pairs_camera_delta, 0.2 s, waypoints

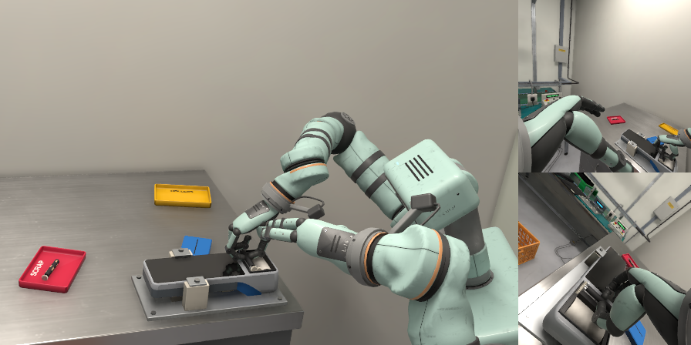R -26 160 1317, -11 92 38, -94 2 -34, 0, tips 15 29 90, 16 46 91, 5 36 58. L 62 85 929, -15 14 98, 95 28 10, 81, tips 13 10 103, 18 -89 104, 3 -89 105. Base. Camera 1641, 12 -91 -40

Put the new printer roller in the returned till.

R: position x=+0 y=+0 z=+0 grip=+1 index index_x=+0 index_y=+0 index_z=+0 middle middle_x=+0 middle_y=+0 middle_z=+0 | L: position x=+0 y=+0 z=+0 | base forward=+0 left=+0 turn_left=+0.0
